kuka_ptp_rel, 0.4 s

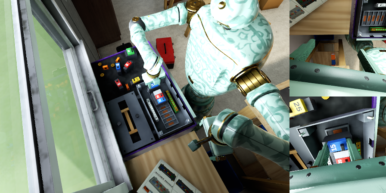R joints 91 17 -81 107 -134 122 137, 393 -18 104, 0 0 -100, -100 0 0, 43. L joints 148 70 -109 110 -123 150 -32, 347 368 303, -2 0 -100, -23 -97 0, 110. Torso joints 368. Base. Camera 548 376 907, -9 -40 -91, -92 38 -8

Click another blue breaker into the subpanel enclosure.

R: PTP_REL {A1 -0.63, A2 -2.41, A3 -0.49, A4 -1.72, A5 -0.70, A6 -0.55, A7 0.91}
R: GRIP(33.3)
